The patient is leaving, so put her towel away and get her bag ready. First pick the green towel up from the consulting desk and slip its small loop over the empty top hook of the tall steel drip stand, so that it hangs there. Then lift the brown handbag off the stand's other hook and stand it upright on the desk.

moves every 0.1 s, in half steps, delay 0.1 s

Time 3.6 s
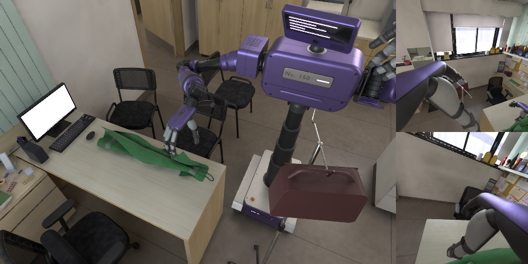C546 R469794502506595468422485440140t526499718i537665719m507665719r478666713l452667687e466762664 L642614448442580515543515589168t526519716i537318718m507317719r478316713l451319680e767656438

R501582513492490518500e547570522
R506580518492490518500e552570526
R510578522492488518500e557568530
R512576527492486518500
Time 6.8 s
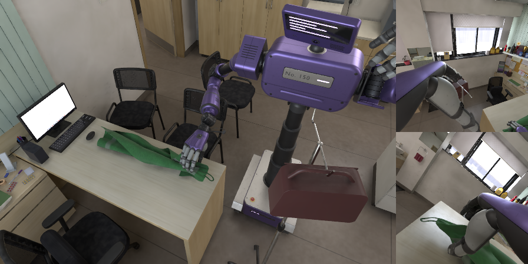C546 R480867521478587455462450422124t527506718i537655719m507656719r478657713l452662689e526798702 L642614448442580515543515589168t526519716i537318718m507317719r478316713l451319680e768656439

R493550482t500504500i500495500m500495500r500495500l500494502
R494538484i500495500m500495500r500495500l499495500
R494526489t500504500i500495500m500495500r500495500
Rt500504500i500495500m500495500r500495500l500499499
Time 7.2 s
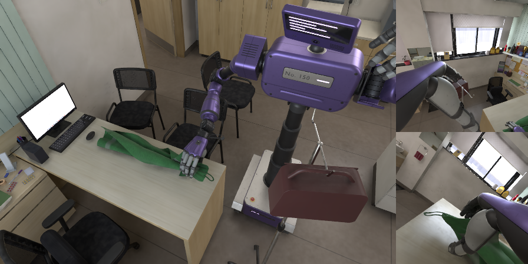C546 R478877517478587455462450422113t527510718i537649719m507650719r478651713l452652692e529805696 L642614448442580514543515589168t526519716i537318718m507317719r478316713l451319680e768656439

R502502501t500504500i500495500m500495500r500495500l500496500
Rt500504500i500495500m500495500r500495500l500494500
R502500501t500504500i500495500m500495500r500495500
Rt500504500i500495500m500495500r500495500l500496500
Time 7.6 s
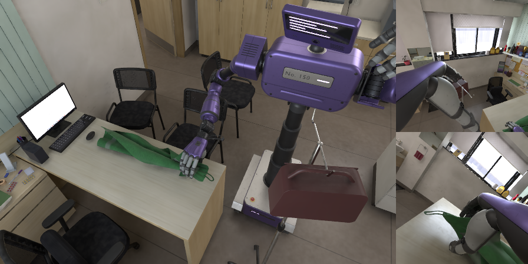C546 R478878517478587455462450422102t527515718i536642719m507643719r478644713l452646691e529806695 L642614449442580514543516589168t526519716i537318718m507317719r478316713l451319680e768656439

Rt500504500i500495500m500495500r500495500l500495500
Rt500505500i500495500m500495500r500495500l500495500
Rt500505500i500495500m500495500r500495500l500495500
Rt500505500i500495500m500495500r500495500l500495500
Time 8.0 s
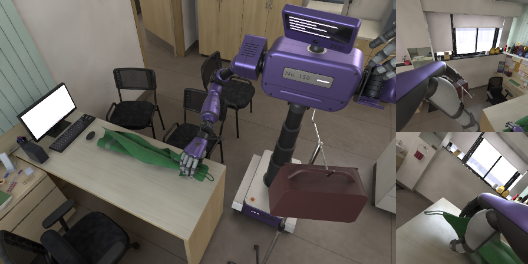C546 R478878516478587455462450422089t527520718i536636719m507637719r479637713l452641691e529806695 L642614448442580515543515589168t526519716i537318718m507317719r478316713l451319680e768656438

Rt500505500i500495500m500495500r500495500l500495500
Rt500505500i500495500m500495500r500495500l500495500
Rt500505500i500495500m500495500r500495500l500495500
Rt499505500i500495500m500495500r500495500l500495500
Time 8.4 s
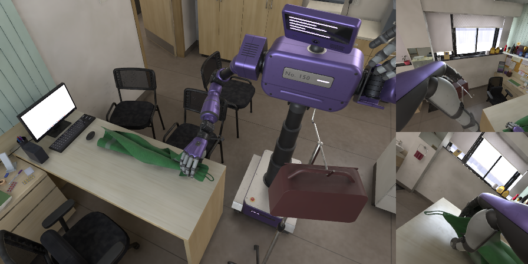C546 R478878516478587455462450422076t527526718i536629719m507630719r479631713l452634691e529806695 L642614448442580515543515589168t526519716i537318718m507317719r478316713l451319680e768656438

Rt499506500i500495500m500495500r500495500l500495500
Rt500506500i500495500m500495500r500495500l500495500
Rt500506500i500495500m500495500r500495500l500495500
Rt500506500i500495500m500495500r500495500l501500500
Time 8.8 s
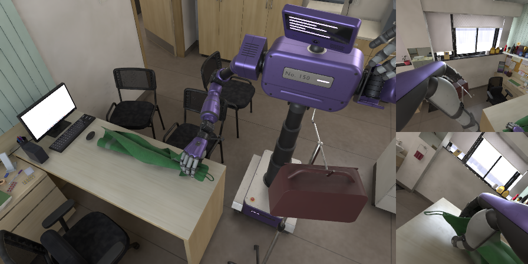C546 R478878516478587455462450422063t526533718i536622719m508623719r479624713l452628691e529806695 L642614448442580515543515589168t526519716i537318718m507317719r478316713l451319680e768656438

Rt500501500i501500500m499495500r500495500l500501500
Rm499495500r500501500
Ri500501500m500495500
Rm500495500
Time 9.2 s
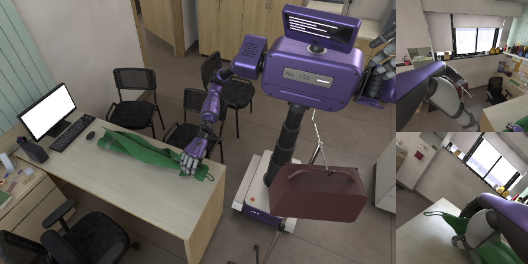C546 R478878516478587455462450422059t526534718i537622720m507616719r479623713l452628691e529806695 L642614448442580515543515589168t526519716i537318718m507317719r478316713l451319680e768656438

Rm500495500
Rt500509499i500496499m500499499r500499500
Rt501521496i500490498m500497498r500498499l500499500
R501494503t502531493i499486497m501494497r500496499l500498500
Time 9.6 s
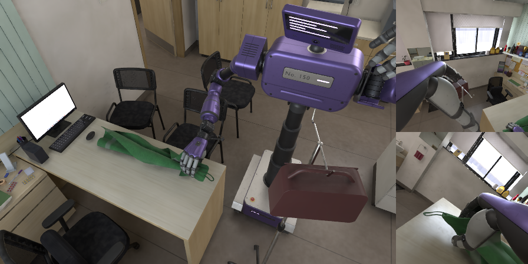C546 R478878516478587455462450422056t526535718i537621719m507615719r479623713l452628691e529806695 L642614448442580515543515589168t526519716i537318718m507317719r478316713l451319680e768656438

R502472501t502532493i499484496m501492497r500496499
R503446499499500497500t502531493i499483496m500491497
R506416492499498493500t501531493m500491497r500496499l501498500
R508398486502496490500
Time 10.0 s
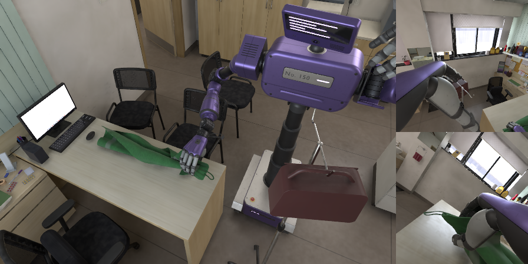C546 R478871516480587454461450423053t527538717i537621719m507614719r478622713l452626691e527804696 L642614449442580515543516589168t526519716i537318718m507317719r478316713l451319680e768656438

R512388477503496488500l500498500e365430469
R516390468502494486500
R521394461501492487500
R522394457501492487500
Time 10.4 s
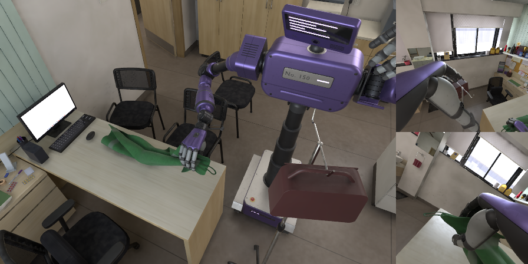C546 R481849510490588455459455421053t527538717i537621719m507613719r478622712l452624691e506790696 L642614448441580514543516589168t526519716i537318718m507317719r478316713l451319680e768656438

R524396454499494487500l500498500e396448428
R526400450497494486500e406454423
R528404449495494487500e422468422
R529404447494494489500e434480420
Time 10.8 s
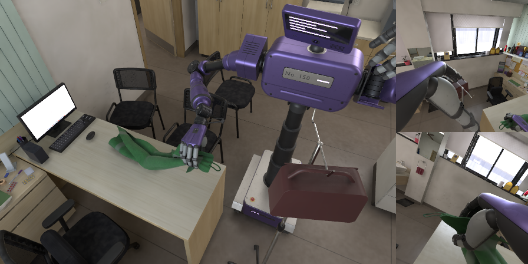C546 R487828499501589455457459419052t526538717i537621719m507613719r478621712l452623691e487778686 L642614449441580514543516589168t526519716i537318718m507317719r478316713l451319680e768656439

R532406446492496488500l500498500e459514417
R530406445491498490500e494564411
R532410444489498491500e510586404
R535410443489496491500m501493498l500498500e499568400
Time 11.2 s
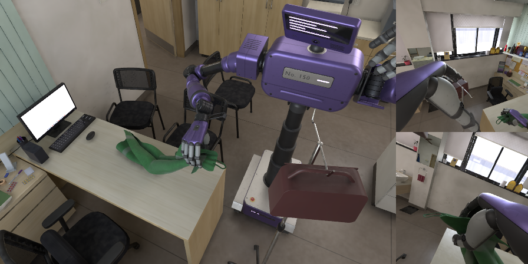C546 R494808487509588453454461420052t526539717i537621719m507613719r478621712l452621691e479779672 L642614448442580514543516589168t526519716i537318718m507317719r478316713l451319680e768656439

R537412444489498491500e490548396
R538410442487500490500e490540391
R538412442486500492500l500498500
R540412441484500491500
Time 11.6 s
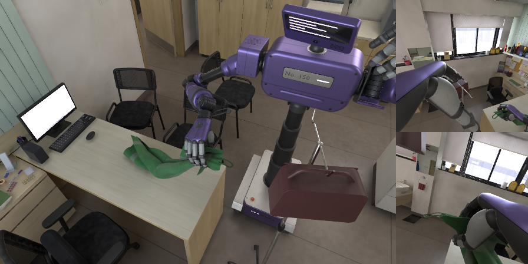C546 R502790473515584448452461422052t526539717i537621719m507613719r478621712l451619691e477788653 L642614448442580514543515589168t526519716i537318718m507317719r478316713l451319680e768656438

R540410441484502491500
R541412444485502494500i499482496l501498500
R543412444485502494500
R547412446483502493500
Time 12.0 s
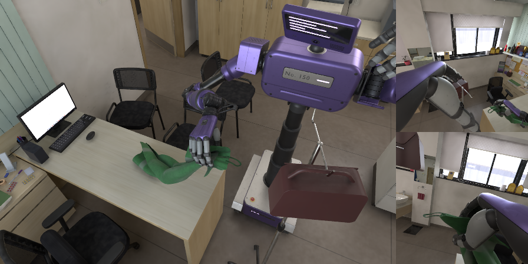C546 R510772460518579442448458426052t526539717i537621719m507613719r478621712l452617691e477795630 L642614448442580514543516589168t526519716i537318718m507317719r478316713l451319680e768656439

R548412449483504493500
R547412450483504495500
R549412451483504495500
R552414455483506495500
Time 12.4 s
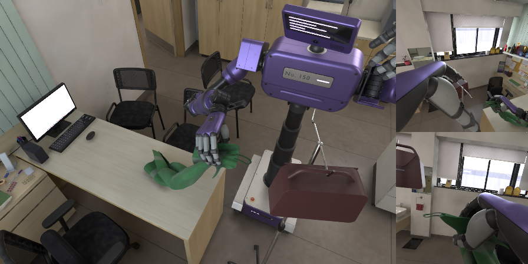C546 R519755449519573434443454432052t526539717i537621719m507613719r478621712l452617691e481799605 L642614449442580514543516589168t526519716i537318718m507317719r478316713l451319680e768656439

R553412457483506495500e539502386
R556410461482506497500r501497500l499499500e542496392
R557410463482508497500e548494392
R559410469482510497500l500498500e553492396
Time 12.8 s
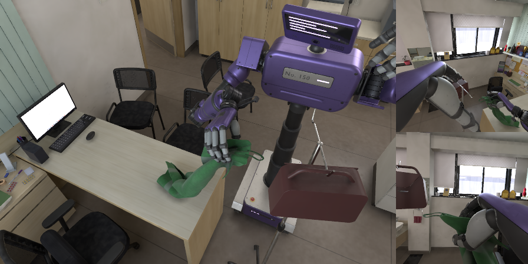C546 R531734438518563425437448442052t526539717i537621719m507613719r478621713l451616691e489799580 L642614448442580514543515589168t526519716i537318718m507317719r478316713l451319680e768656439

R561408474480510496500e557490402
R562406481480510496500r500496499l501500500e559486406
R566408489479510498500e560484410
R567408496479512498500e562480415
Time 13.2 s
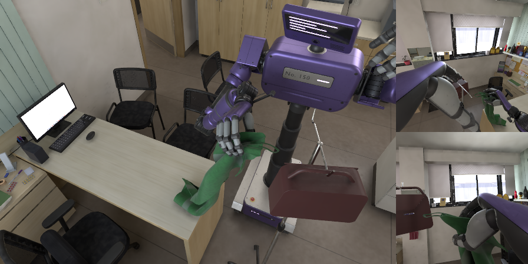C546 R543714431513552416430444455052t526539717i537621719m507613719r478620713l452615691e501796556 L642614448442580514543515589168t526519716i537318718m507317719r478316713l451319680e768656438

R570410508480514496500e548466423
R571410517480514496500e521442431
R571414532480512496500e504430439
R569420542482512497500e521440440
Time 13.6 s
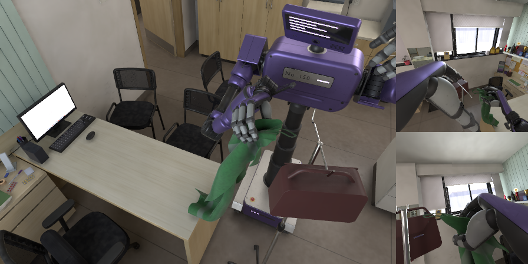C546 R555697432505540408425441470051t525539717i537621719m507613719r478619713l452615691e512786536 L642614448442580515543515589168t526519716i537318718m507317719r478316713l451319680e768656439

R565426556484510496500t505530494e542454442
R564434564486510496500
R559446566488508497500e565480458
R551456563491506496500t507529493r500498500
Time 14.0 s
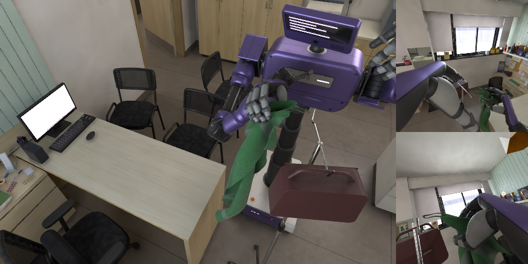C546 R568681443496527404420442487051t524540717i537622719m507613719r478618712l452615691e523772520 L642614448442580515543515589168t526519716i537318718m507317719r478316713l451319680e767656439

R544468551493504495500
R537476535495504496500
R523488518496502498500
R508494506t506529494r500497499
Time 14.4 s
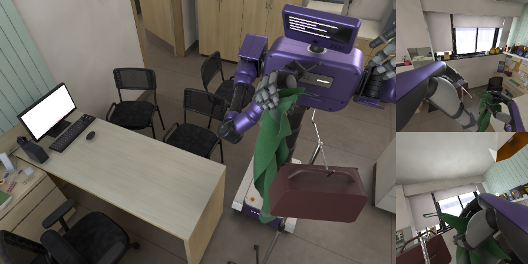C546 R579672454492520402417444496051t525540717i537622719m507612719r478616712l452615691e537766511 L642614449442580515543515589168t526519716i537318718m507317719r478316713l451319680e768656438

hold
hold
hold
hold
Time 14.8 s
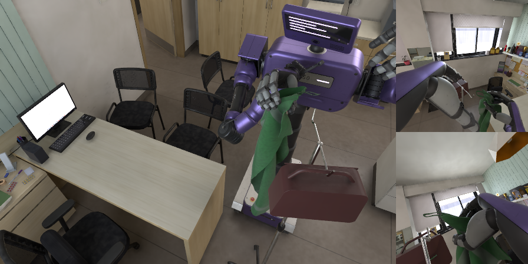C546 R578673454492520402417444496051t526539717i537622719m507612719r478615712l452615691e538765511 L642614448442580515543515589168t526519716i537318718m507317719r478316713l451319680e768656438

R505496504
hold
hold
hold
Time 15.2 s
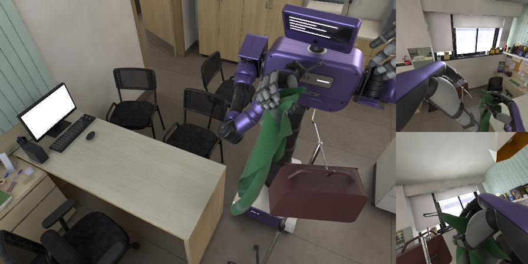C546 R579673454492520402417444495051t526539717i537622719m507612719r478615712l452615691e537766511 L642614448442580515543516589168t526519716i537318718m507317719r478316713l451319680e768656438

hold
R511502489502500496500e491522511
R517510475502498494500e493518512
R517518470504498495500e483522515
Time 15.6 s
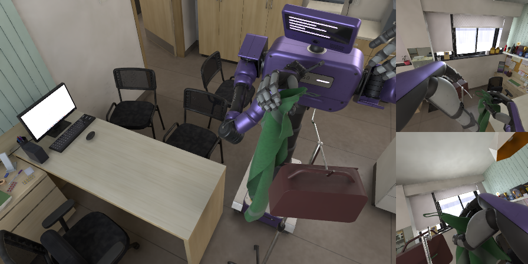C546 R579673453492520402417445495051t526539717i537622719m507612719r478615712l452615691e538766511 L642614449442580515543515589168t526519716i537318718m507317719r478316713l451319680e768656438

R513522475e477520518 L501498503
R509520484501500498500e476528520
R506516492e482532523
R505508498e483528519
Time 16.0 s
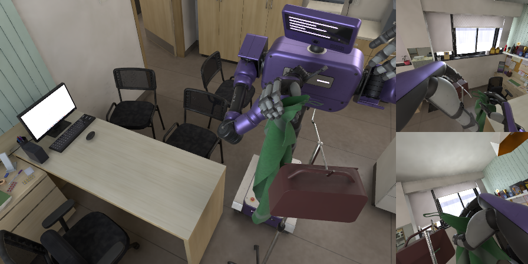C546 R582679446493522403415448494051t526539717i537622719m507612719r478615712l452615691e537767512 L642614448442580515543515589168t526519716i537318718m507317719r478316713l451319680e768656438

hold
hold
hold
hold
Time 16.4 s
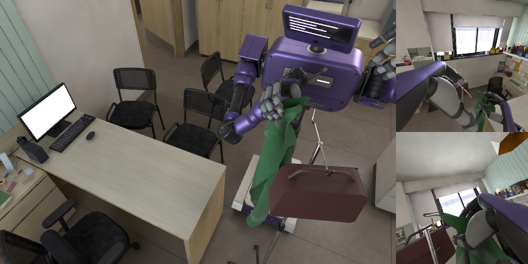C546 R582680446494522403415448494051t526539717i537622719m507612719r478615712l452615691e536768512 L642614448442580514543515589168t526519716i537318718m507317719r478316713l451319680e768656438

hold
hold
R503494503
hold
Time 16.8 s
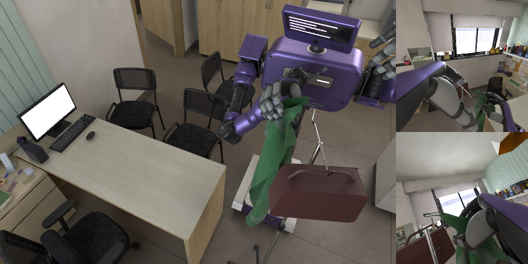C546 R582680446494522403415448493051t526539717i537622719m507612719r478615712l452615691e536768512 L642614448442580515543515589168t526519716i537318718m507317719r478316713l451319680e768656438

R502496505
hold
hold
R503504503
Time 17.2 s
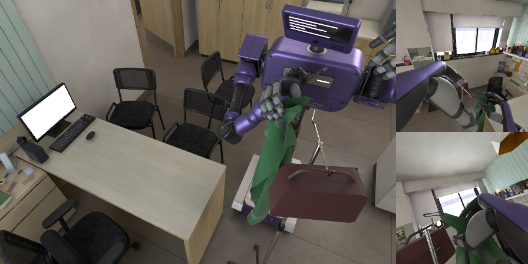C546 R582680446494522403415448493051t526539717i537622719m507612719r478615712l452615691e537768512 L642614448442580515543515589168t526519716i537318718m507317719r478316713l451319680e768656438

R501512503
R502518501
R501518498
R501518498
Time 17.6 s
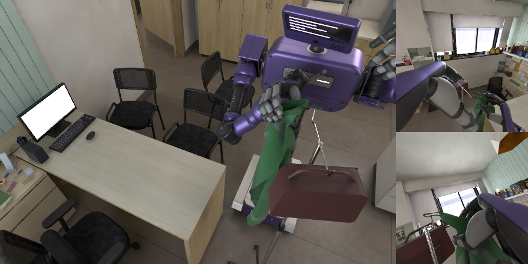C546 R582683445494522403415448494051t526539717i537622719m507612719r478615712l452615691e536771514 L642614448442580515543515589168t526519716i537318718m507317719r478316713l451319680e768656438

R503520497499498497500e479538528
R506524496494498493500e482544532
R504524495493498491500e486548533
R504524495491498490500t507529493i499481495r500499500e487550536
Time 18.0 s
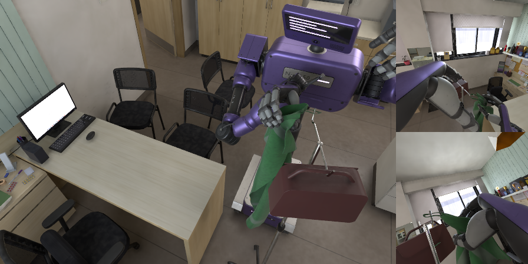C546 R582688444495520402414450494051t526539717i537622719m507612719r478615712l452615691e535776517 L642614448442580515543515589168t526519716i537318718m507317719r478316713l451319680e768656438

R506522496491498490500
R509524495492498488500
R511522494491498485500
R515522491489498485500
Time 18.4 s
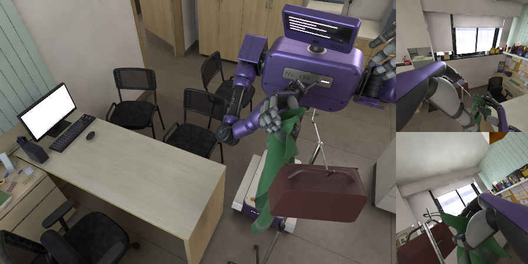C546 R583694442498514401410457496051t526539717i537622719m507612719r478615712l452615691e535784522 L642614448442580515543515589168t526519716i537318718m507317719r478316713l451319680e768656438

R517520492487500484500e508540527
R517520492488500482500e510536524
R516520494490500483500
R513514495491500485500
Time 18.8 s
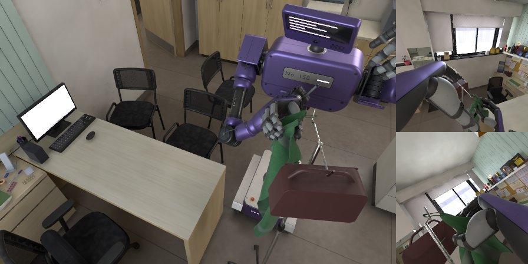C546 R586697439500506400406467499051t526539717i537622719m507612719r478615712l452615691e540792526 L642614448442580515543515589168t526519716i537318718m507317719r478316713l451319680e767656438

R512510497493500491500
R509504499498498495500
hold
hold
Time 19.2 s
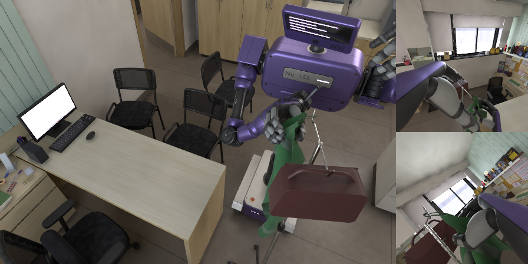C546 R588700438500500400403475500051t526539717i537622719m507612719r478615712l452615691e543796528 L642614448442580515543515589168t526519716i537318718m507317719r478316713l451319680e767656438

R502496505500500500500
hold
R503498503t505522496i500485497m500496498
Rt501508499i500495499m500498499r500499500
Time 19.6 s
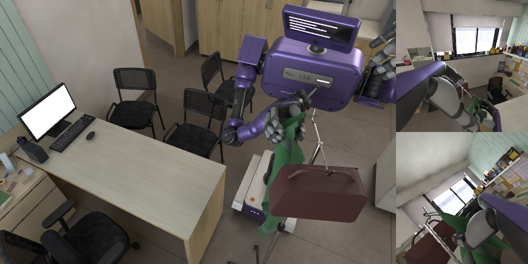C546 R588700438500500400403475500051t527539717i537622719m507612719r478615712l452615691e543796528 L642614448442580514543515589168t526519716i537318718m507317719r478316713l451319680e768656438

R502500505t500499500i500501500m500501500r500501500l500501500
R501500507t500498500i500502500m500502500r500502500l500503500
Rt501498500i500503500m500504500r500504500l500504500
R501498507t501497500i500504500m500505500r500505500l500505500
